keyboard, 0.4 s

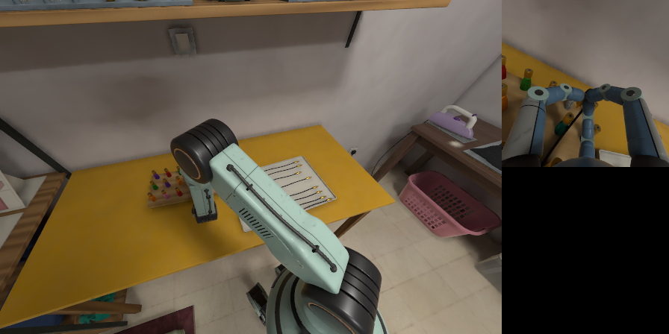R -238 578 519, -30 4 95, 96 0 30, 4, tips 0 -11 132, 8 6 132, -5 8 132. Base. Head -34 49. Camera 713, 0 75 66, 100 0 0

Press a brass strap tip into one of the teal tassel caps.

> f14 x4
